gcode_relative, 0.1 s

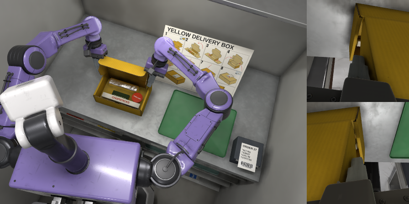R 501 -149 158, -34 23 -91, -17 -97 -18, 0. L 546 101 159, -39 -10 -92, -17 -97 18, 0. Base. Camera -74 -209 1186, 42 3 -91, 13 -99 3

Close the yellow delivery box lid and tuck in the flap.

T1 G91 G1 X-8.8 Y1.7 Z-3.9 A-0.1 B-1.2 C-0.3 S0.0
T2 G91 G1 X-9.2 Y1.4 Z-3.7 A-0.2 B-1.3 C0.3 S0.5
